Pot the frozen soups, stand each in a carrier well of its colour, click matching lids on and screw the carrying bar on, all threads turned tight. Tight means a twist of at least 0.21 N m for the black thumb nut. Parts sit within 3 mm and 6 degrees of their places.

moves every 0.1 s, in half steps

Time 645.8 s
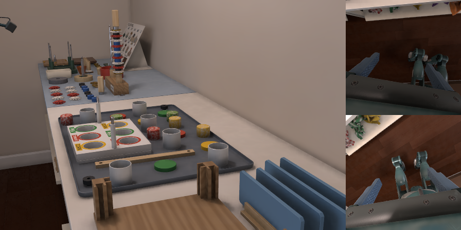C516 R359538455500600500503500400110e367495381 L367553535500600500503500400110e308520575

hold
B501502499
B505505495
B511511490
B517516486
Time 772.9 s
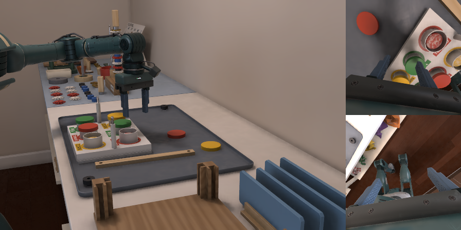C516 R395538425499600500473499404110e367510361 L473587558500600500422500437066e415542602

L619516527
L615528526
L602540521
L567544514
L531538508
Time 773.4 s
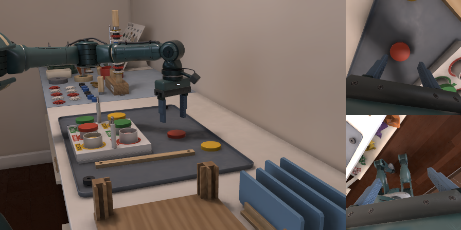C516 R395538425499600500473499404110e367510361 L500595564499600500422499437071e430544587

L509522504
L504508501
hold
hold
L500510500
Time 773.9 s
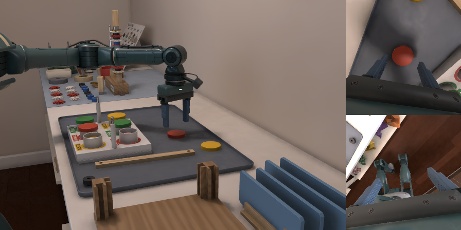C516 R395538425499600500473500404110e367510361 L501598564500600501422500437071e431545587

L500522502
L502534502
L502540500
L502534500
L500524500
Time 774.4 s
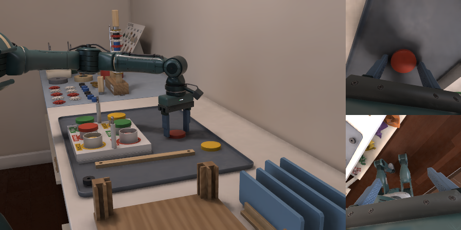C516 R395538425499600500473500404110e367510361 L502606565500600501422500437071e431548586

L500512500500498498500
hold
L500500500500500500500
L500500500500500500480
hold
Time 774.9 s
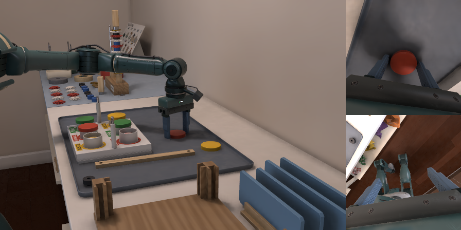C516 R395538425499600500473500404110e367510361 L502607564501600501423501437063e431549586

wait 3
L500500500500500500492
hold
hold
L495486495
L484470489
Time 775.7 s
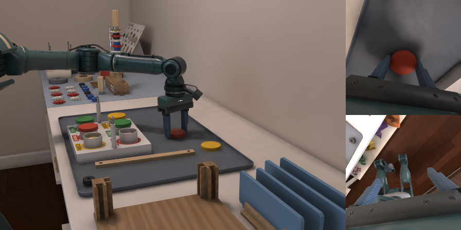C516 R395538425499600500473499404110e367510361 L501605564501600501423501437059e430549587

L465456472
L448450454
L432448443e478478526
L423452437
L418454434
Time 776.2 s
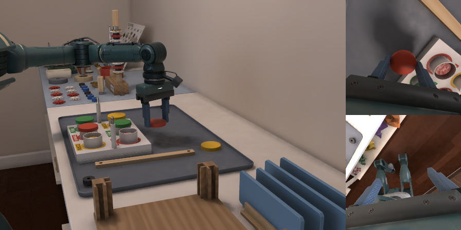C516 R395538425499600500473499404110e368510361 L484592550502600501423502437059e425544593

L418456434
L425462439
L434470445
L453486462
L472500476
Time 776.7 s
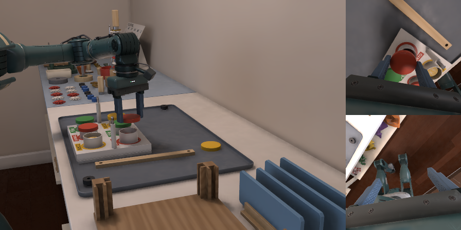C516 R395538425499600500473500404110e367510361 L467585536501600501423502436059e423543595

L488504489
L497502495500500502500
hold
hold
L498510502488502491500
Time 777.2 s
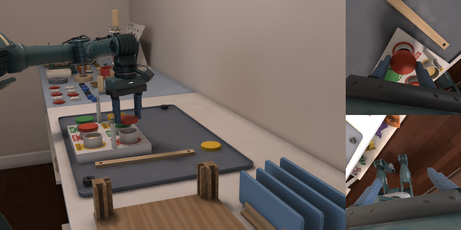C516 R395538425499600500473500404110e367510361 L466586535501600500423501437059e424543594

L495520503477502481500
L494520507474500478500
L497518505475500481500
L500516502484500489500
L500512500
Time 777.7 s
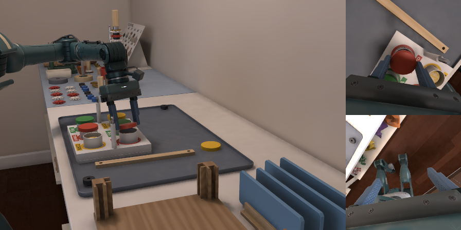C516 R395538425499600500473500404110e367510361 L465591536516597481422501437059e410543604

L500508500
L502504498
L506502493
L508502491
L506502493509500506500
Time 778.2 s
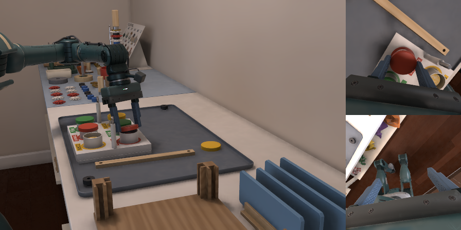C516 R395538425499600500473500404110e367510361 L466592535516597482422501437059e412543603

L501504496518500514500
L500506498519500516500
L500506498518500514500
L500506500516500511500e532496474
L498506500514500511500
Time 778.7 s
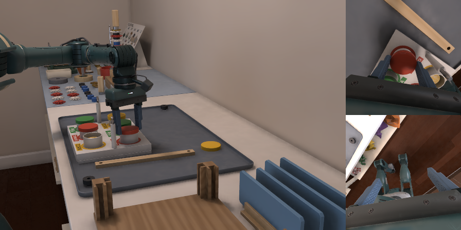C516 R395538425499600500473499404110e368510361 L466593534502600498422501437059e422544596

L498506502
L497506504
L497504504500500500500
hold
L500504500
hold
L500502500500500500510
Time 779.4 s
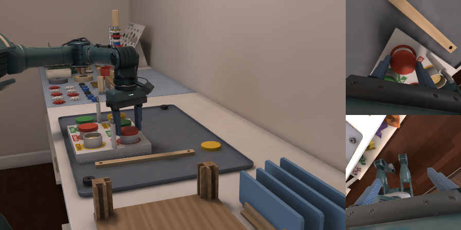C516 R395538425499600500473500404110e368510361 L466594535501600501422501437059e423544595

L500502500500500500507
hold
hold
L500498500
L500484500
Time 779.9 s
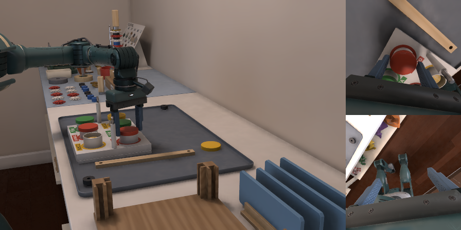C516 R395538425499600500473500404110e368510361 L466594535501600501422501437066e423545595

L500472500500500500476
L498478500
hold
hold
L500502500
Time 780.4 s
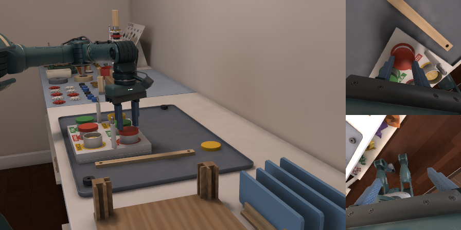C516 R395538425499600500473500404110e368510361 L466590535501600501422501437042e423543595

L500510500
L500518500
L500524500
L500532502
L500534502
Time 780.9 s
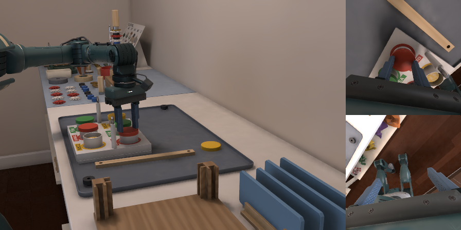C516 R394538425500600500473500404110e368510361 L466592535502600500422501437042e423544595

hold
hold
hold
L502518502
L502504502
L502494502
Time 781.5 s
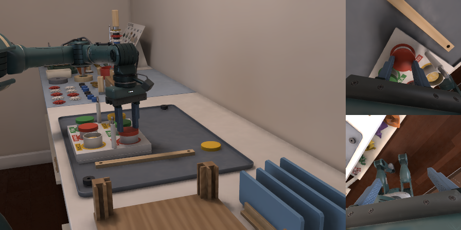C516 R395538425499600500473500404110e367511361 L466592535500600501422501437042e423544595

L504484501
L515476499500498500500
L531476498500496500529
L567488500496488497500
L600500500493478492500
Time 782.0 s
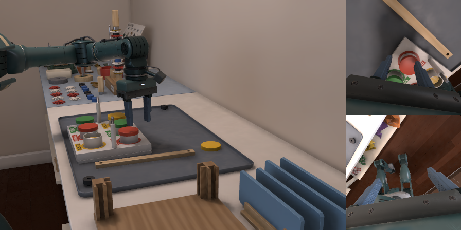C516 R395538425499600500473500404110e368510361 L477587535502600499427500432057e427543591

L619512498492470490500
L627518498490466488500e541502449
L631522499491462486500
L631522501493462486500
L623526499495466487500
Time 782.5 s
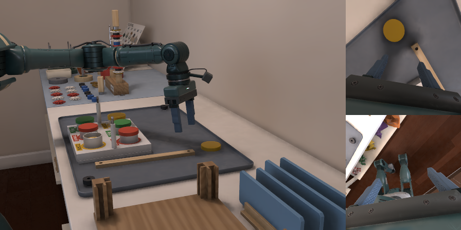C516 R395538425499600500473499404110e367510361 L511592535513599493453500412071e438545576

L611526498495472487500
L580526500498480491500
L547524502499488494500
L520514500
L506504501
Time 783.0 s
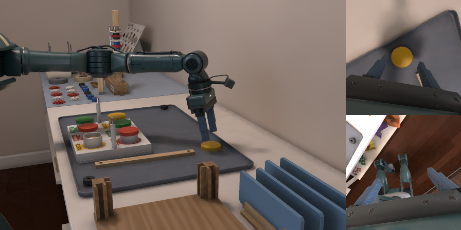C516 R395538425499600500473499404110e367510361 L526597535520598494465501406071e445547561

L502500500
hold
hold
L504508501
L508518502
L506530499
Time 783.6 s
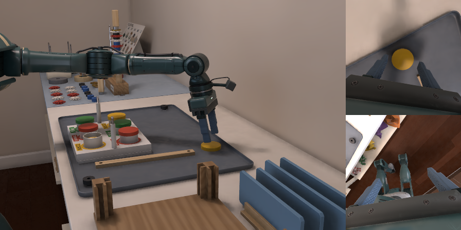C516 R395538425499600500473500404110e367510361 L528600535520598494465501406071e445548560

L504538499
L502534500
L500522500
L500510500
hold
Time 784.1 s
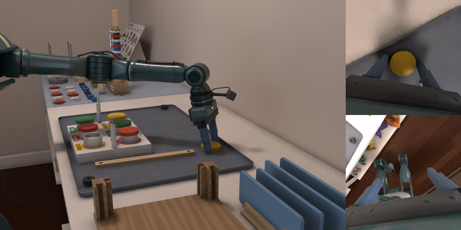C516 R395538425499600500473500404110e367510361 L528606535520598494464501407071e445551558

L500500500
L500500500500500500480
hold
hold
hold
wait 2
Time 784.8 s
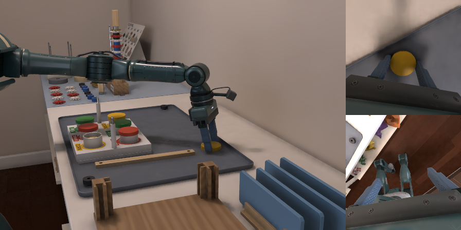C516 R395538425499600500473500404110e367510361 L528606535520598494465501407059e445551558

L496482499
L486462499500504500500
L462446498500510500500e484476558
L432438494500516500500
L408438491500522502500
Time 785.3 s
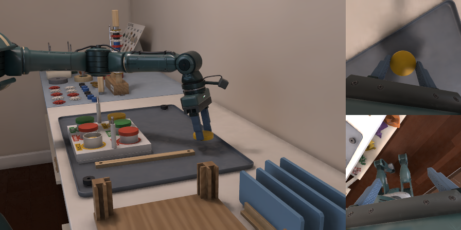C516 R395538425499600500473500404110e368510361 L520596535520598493458502409059e441547570

L394446488498528502500
L388452489500532502500
L386454490500532502500
L384454488500534502500
L386456489500536502500e460482547
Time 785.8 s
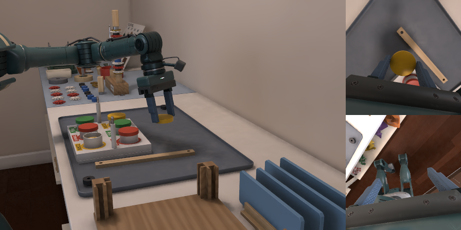C516 R395538425499600500473500404110e368510361 L489582531517598487434502425059e429544589

L386456489500536502500e458482542
L384454488500536502500e462482537
L384456488500536502500
L386462489500534502500
L396482491500528502500
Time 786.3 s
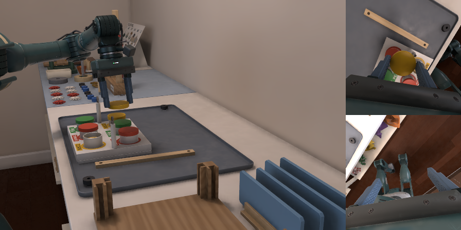C516 R395538425499600500473500404110e367510361 L458571528512598483413502450059e418539599

L412506492500524502500
L436540493500520502500
L458566495500516502500
L480562498500512502500
L492544498500508500500
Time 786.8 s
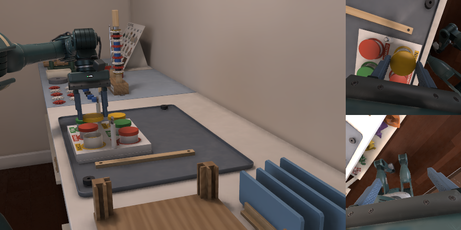C516 R395538425499600500473500404110e367510361 L443582526508598481406501466059e411541604

L498522500500504500500
hold
L502500500
hold
L500502500502500500500
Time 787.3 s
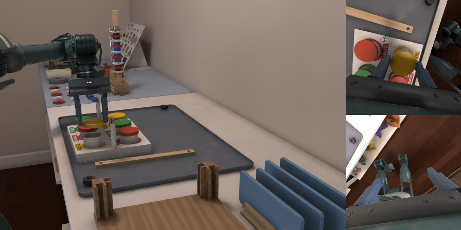C516 R395538425499600500473500404110e367510361 L442584526507598481405501467059e410542604

L497512495513500505500
L496522491527500510500
L498524489532500511500
L502522492531500510500e562506446
L501516496519500506500
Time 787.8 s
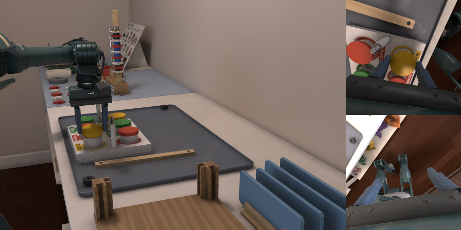C516 R395538425499600500473499404110e368510361 L442590524499600505405500467059e424544594

L500514500
L500510502
L497504504
L496500507
L496500511498500500500
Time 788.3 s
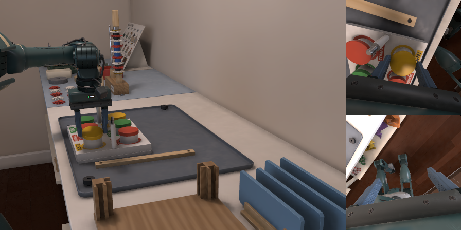C516 R395538425499600500473500404110e367510361 L442591526499600506405501467059e424544594

L498502510489500496500
L499504504479500494500
L500506502477500493500
L500506502479500494500
L502504502481500492500
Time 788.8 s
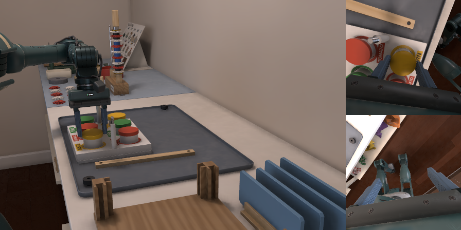C516 R395538425499600500473500404110e367510361 L441593526505599487405500467059e414543602

L502504500483500492500
L502506498
L501508496
hold
hold
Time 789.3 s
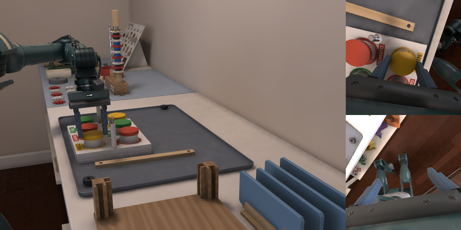C516 R395538425499600500473500404110e367510361 L442593526508598482405501467059e410543605

L500504500498500502510
L500504500498500502507
hold
hold
L498498500504500501500
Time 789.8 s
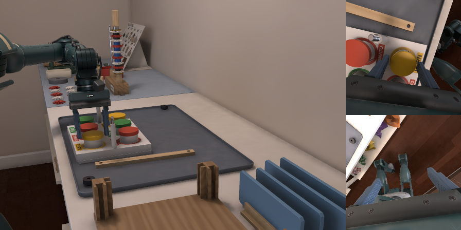C516 R395538425499600500473500404110e367510361 L442594526507598481405500467066e409543605

L498486502523500507500
L497476504538500514476
L500480502531500510500
L500492502
hold
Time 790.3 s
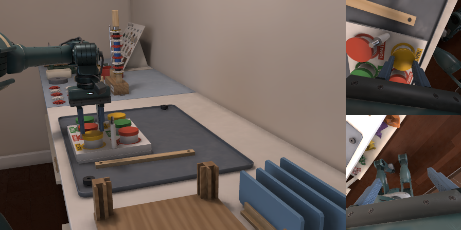C516 R395538425499600500473499404110e368510361 L441590527500600501406501467042e421544597

L500502500
L500510500
L500518500
L500524500
L500530500
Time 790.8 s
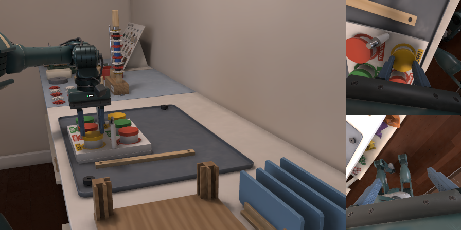C516 R395538425499600500473500404110e367510361 L441592527501600501406501467042e420545597

L498532500
hold
hold
hold
L500516500
L500504500
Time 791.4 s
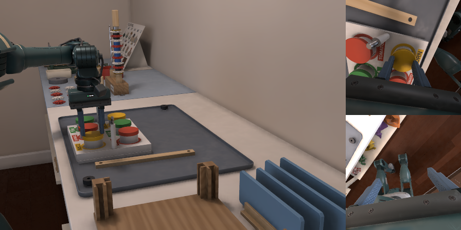C516 R395538425499600500473500404110e367510361 L441592527500600501405501467042e420545597

L498494500
L498484500
L500468500
L504456499500502500492
L519438498500510500500
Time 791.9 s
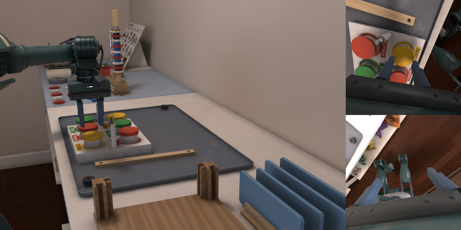C516 R395538425499600500473500404110e368510361 L442584527500600501405501469036e421543596

Re500500500 L536424495500522500500e522474482
L557436491500536500500
L574464489500548500500
L584488489500554500500
L582502488500556500500
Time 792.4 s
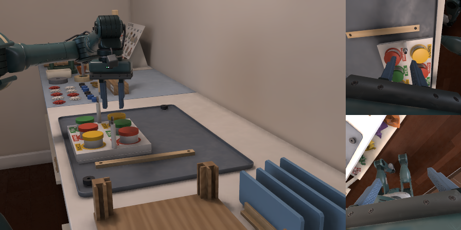C516 R395538425499600500473499404110e368510361 L460572524500600501400500508034e429540589

L578510490500556500500
L573514491500556498500
L573514491498556498500
L573514491498556498500
L571520490500556498500e524498462
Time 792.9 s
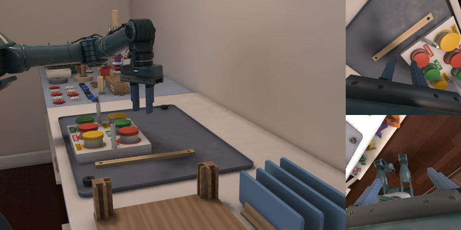C516 R395538425499600500473499404110e367510361 L481575522500600500419500558034e436541579

L571526490500558498500e525498458
L568538490500556498500e520508461
L563554491500556498500e518514463
L548572494500552500500
L531582496498548500500
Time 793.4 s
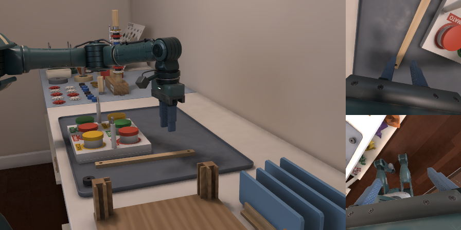C516 R395538425499600500473500404110e367510361 L496589520499600501458499591034e442544569

L516572499498536498500
L506548501500520498500
L500522500500508498500
hold
L500500500
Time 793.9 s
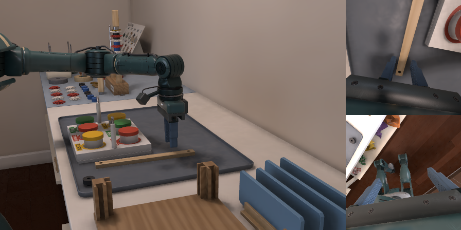C516 R395538425499600500473500404110e367510361 L498598520500600501471499596034e442548568

L500500500500500500500
L500502500
L500510500
L502520500
L502532502
L502540502
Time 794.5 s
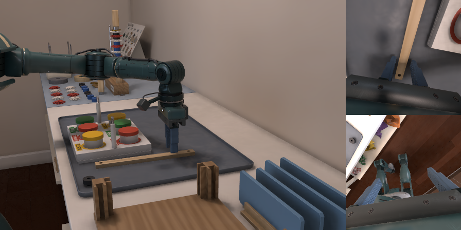C516 R395538425499600500473500404110e367510361 L498603520500600501471499596034e442550568

L500534502
L500524500
hold
hold
L500500500500500500479
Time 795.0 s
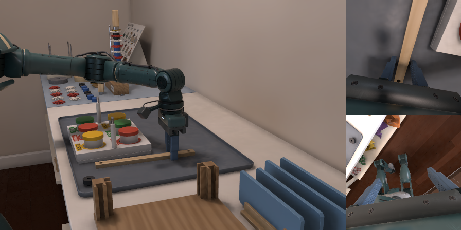C516 R395538425499600500473500404110e367510361 L498607520500600501471499596034e441552568

hold
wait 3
L500500500500500500491
hold
hold
L500482500
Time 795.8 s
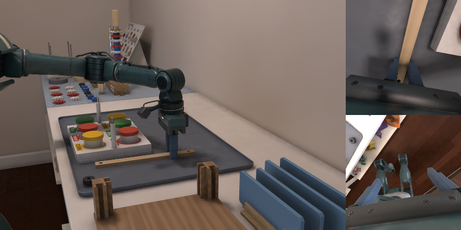C516 R395538425499600500473500404110e367510361 L498607520500600501471499596021e441552568

L502458500
L502424500e506464499
L498398502e506452501
L490386508500492500500e500452508
L480390518500482502500e494458517
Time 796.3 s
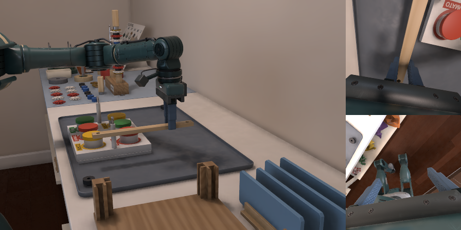C516 R395538425499600500473499404110e367510361 L497583521501600501467500594021e442543569

L460410535500468502500e482468539
L440438551500454502500
L432464559500446502500
L432484559500442502500
L435496556500442502500
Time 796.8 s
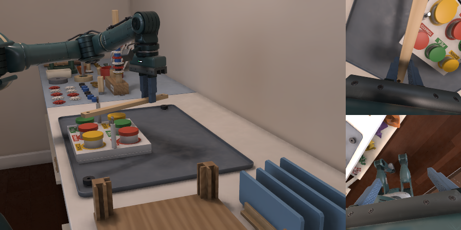C516 R395538425499600500473500404110e367510361 L480570535501600500428501570021e433539584

L437500556499442504500
L438502554499442504500
L438500554500442502500
L438500552500444502500
L438498554498444502500
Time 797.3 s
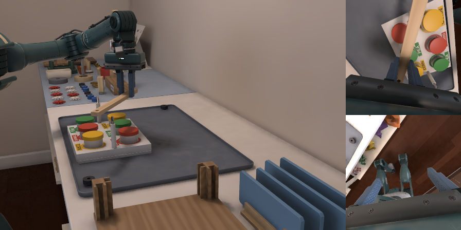C516 R395538425499600500473500404110e367510361 L463571550500600499402500522021e417539600

L437498556498444500500
L432498559500444500500
L428502563500446502500
L430506563498452502500
L447510548498466500500
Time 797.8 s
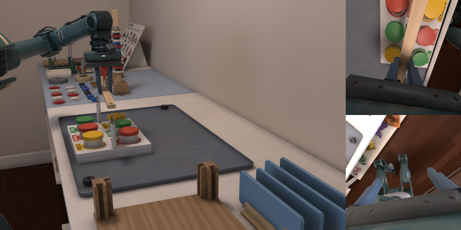C516 R395538425499600500473500404110e367510361 L444571566502600497404501473021e391537612

L467514530500480500500e448500514
L487510514
L497502504500498500500
hold
hold
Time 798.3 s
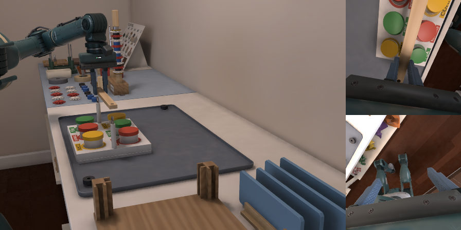C516 R395538425499600500473500404110e367510361 L441573568502600498405501467021e384537614

L497512495502500502500
L495522493
L497522495502498500500
L498514500
L500510500
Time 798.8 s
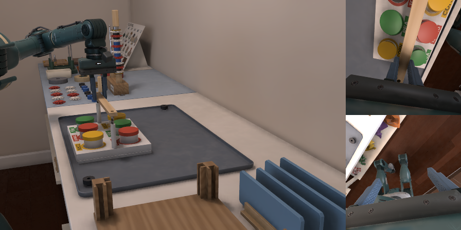C516 R395538425499600500473500404110e367510361 L440577567501600499406501466021e384537614

L500508500
L500510500
L500510500502500500500
L500508500504500501500
hold
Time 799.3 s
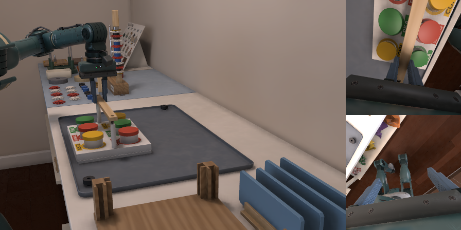C516 R395538425499600500473500404110e367510361 L440580567501600501406501467021e384537614

hold
L500498500
L500500500
L500506500498500500500
L500512500496500499500
L500514500
L500514500
